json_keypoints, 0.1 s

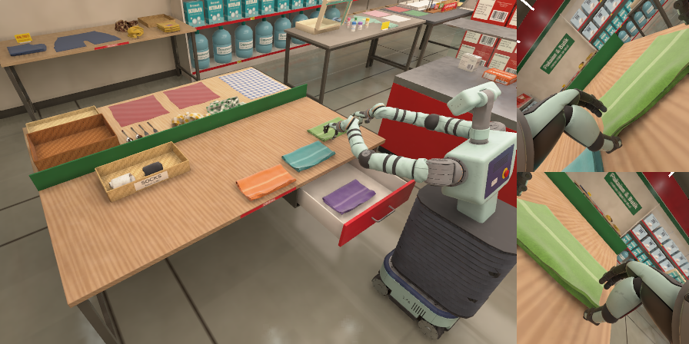R 798 -105 797, 24 0 -97, 97 -1 24, 48, tips 13 9 105, 18 70 105, 3 70 105. L 799 115 799, 25 0 -97, -97 1 -25, 48, tips 13 -9 104, 18 -70 106, 3 -70 105. Base. Camera -214 1388 1814, 62 -45 -64, -59 -81 0
{"right": {"points": [768.7, -104.7, 913.8, 764.9, -104.7, 789.1, 831.1, -105.1, 805.8], "thumb": [12.8, 9.0, 104.5], "index": [17.8, 69.9, 105.2], "middle": [3.2, 69.8, 105.2]}, "left": {"points": [769.3, 115.0, 914.7, 766.2, 115.4, 790.0, 832.1, 114.9, 807.0], "thumb": [12.6, -9.2, 104.4], "index": [17.8, -69.7, 105.6], "middle": [3.5, -70.1, 105.5]}, "base": [0.0, 0.0, 0.000]}

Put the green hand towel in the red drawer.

{"right": {"points": [776.7, -104.7, 899.7, 773.2, -104.8, 775.0, 839.2, -105.2, 791.7], "thumb": [12.9, 8.8, 104.6], "index": [17.8, 69.8, 105.3], "middle": [3.3, 70.4, 104.9]}, "left": {"points": [777.3, 114.6, 901.6, 774.4, 115.1, 776.9, 840.2, 114.6, 793.9], "thumb": [12.7, -8.4, 104.5], "index": [17.8, -70.5, 105.5], "middle": [3.4, -69.9, 105.6]}, "base": [0.1, 0.0, 0.000]}
